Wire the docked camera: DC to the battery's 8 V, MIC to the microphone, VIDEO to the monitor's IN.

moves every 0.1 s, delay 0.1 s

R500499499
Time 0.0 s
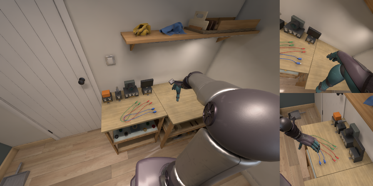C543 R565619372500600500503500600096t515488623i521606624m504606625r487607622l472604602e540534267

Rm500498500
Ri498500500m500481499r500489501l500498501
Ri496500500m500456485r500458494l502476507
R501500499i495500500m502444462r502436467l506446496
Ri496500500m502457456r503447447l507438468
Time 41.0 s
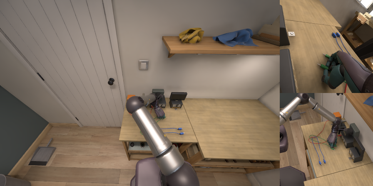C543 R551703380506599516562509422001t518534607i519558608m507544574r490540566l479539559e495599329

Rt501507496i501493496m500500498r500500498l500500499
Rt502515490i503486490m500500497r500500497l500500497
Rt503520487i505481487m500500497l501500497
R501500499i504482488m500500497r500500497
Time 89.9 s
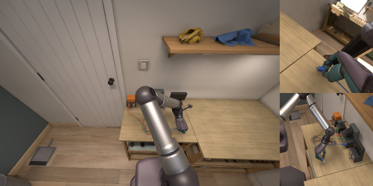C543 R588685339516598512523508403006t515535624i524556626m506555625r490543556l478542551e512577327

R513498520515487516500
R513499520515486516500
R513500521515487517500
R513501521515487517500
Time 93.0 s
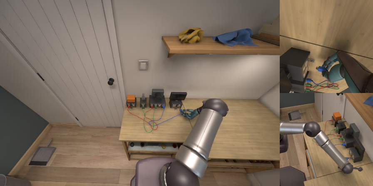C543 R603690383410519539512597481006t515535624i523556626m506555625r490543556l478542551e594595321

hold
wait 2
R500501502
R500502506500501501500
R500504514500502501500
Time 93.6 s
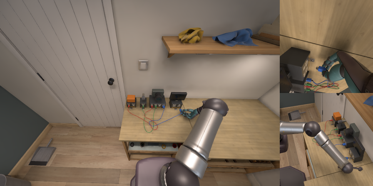C543 R603690383410519539512597481006t515535624i523556626m506555625r490543556l478542551e594596321

R500505519499502501500
R500504521499502501500
R500503519499502501500
R500500514
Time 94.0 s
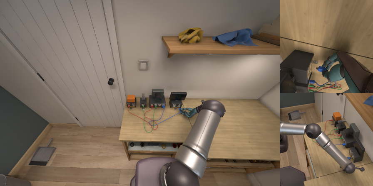C543 R603691389410518541511597480006t515535624i523556626m506555625r490543556l478542551e594602323

R500500510
R500499506
R500499504
R499499504
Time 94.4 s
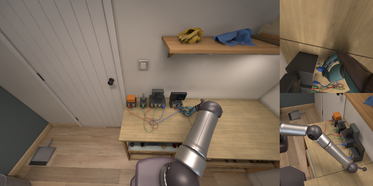C543 R604692393411518541510597479006t514535624i523556626m506555625r490543556l478542551e594604323

R499498505
R499498506500500500500
R499497506
hold
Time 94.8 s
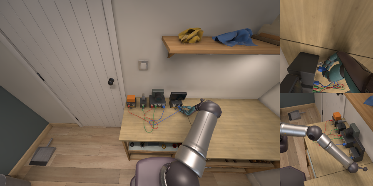C543 R604692394411518541510597479005t513535624i523556626m506556625r490543556l478542551e594605324

hold
hold
R498497506500501500500t504520493i498488496m500490496
R498497508t505522491i498487495m500489495
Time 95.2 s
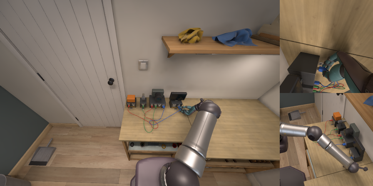C543 R604692395411518541510597478005t513536624i523556626m506556625r490543556l478542551e593606324

R498497509
R498496510500500500500
R498495510t505522492
R498495511
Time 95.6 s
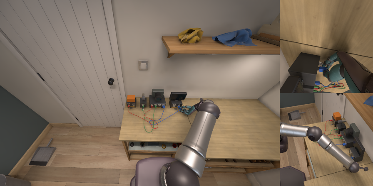C543 R604692396411519541509597477005t512537624i524556626m506557625r490543556l478542551e593607325

R498495511500501499500
R498495510
R498494510
R498495509
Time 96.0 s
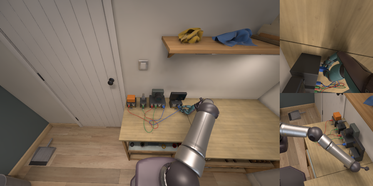C543 R604692397411520541510596475005t511538623i525557626m506559626r490543556l478542551e593608326

R498496506
R498497502503500500500
R498498498504500500500
R499499495504500500500
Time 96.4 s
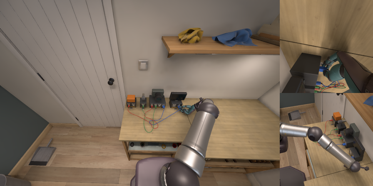C543 R604692396411519541510597476005t512538624i525557626m506558626r490543556l478542551e593607325

R499499495
hold
R499498497501500500500
hold
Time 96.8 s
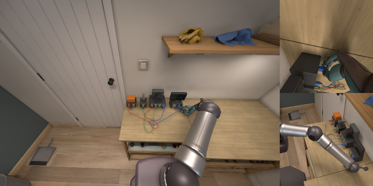C543 R604692395411518541510597479005t513537624i525557626m507558626r490543556l478542551e593606324

hold
R499499499
hold
hold
Rt504522491i496485494m499486494
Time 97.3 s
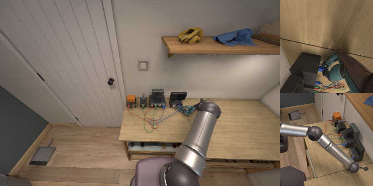C543 R603692395411518541510597479005t514537624i525557626m507557626r490543556l478542551e593606324

R499499499
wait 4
Rt503514495i497491497m498492496r500499502l500499501
Rt502501499i499500499m499501498r500498507l501497503
Rt501493500i499506499m499506499r500498506l501498508
Rt501493500i500507499m500507499
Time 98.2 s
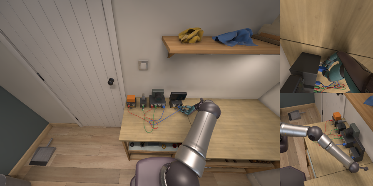C543 R603692395411518541510597479009t514535624i524559626m506559625r490541561l479539554e593606324

Rt501493501i499507499m500506500r500500502
Rt501497501i499503500m500506501r500500502l500500502
Rt500499500r500500502
R501501498m500505501r500500502
R503500495i500499500m500505501r500500502
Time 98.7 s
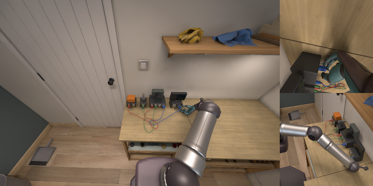C543 R603691396411518541510597479019t515529624i523565625m506563625r490541564l478539559e593606324

R507498492
R514494488500500498500m501505500
R519486484500500495500t500497500i500503500m501508500
R518472476500500489500
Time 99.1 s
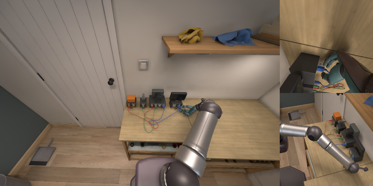C543 R607690393411520541512597479022t515529624i523564625m507568625r490541566l478539560e594604323

R514458467500500484500t500492500i500508500m500506500
R509452456500500480500m499503500
R508452449499500479500t500493500i500507500m499503500
R507459447499500480500t500494500i500506500m500504500
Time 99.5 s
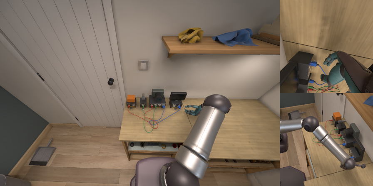C543 R612677381417537542530593479036t515521624i523572625m506573625r490541566l478539560e588580317

R507468452499500483500
R504482465499499488500
R502494479500499493500m500501500
R501500490
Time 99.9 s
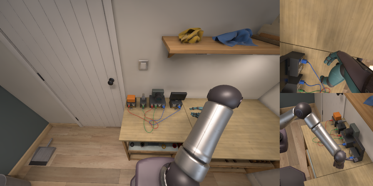C543 R614670368424550541545587478044t515517624i523577625m507577625r490541566l478539560e581566311

hold
hold
hold
hold
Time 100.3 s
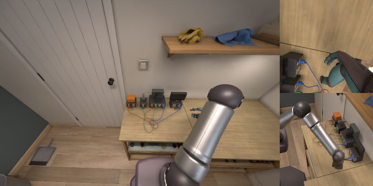C543 R614670367424550541545586479045t515517624i523577625m507577625r490541566l478539560e581566311

hold
hold
hold
hold
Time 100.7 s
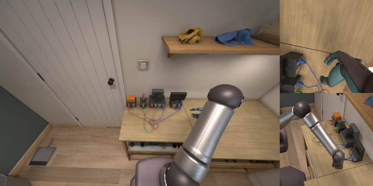C543 R614670367424550541545586478045t515517624i523577625m507577625r490541566l478539560e581566311

hold
hold
hold
hold
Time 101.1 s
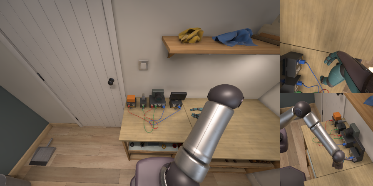C543 R614670367424550541545586478045t515517624i523577625m507577625r490541566l478539560e581566311

done
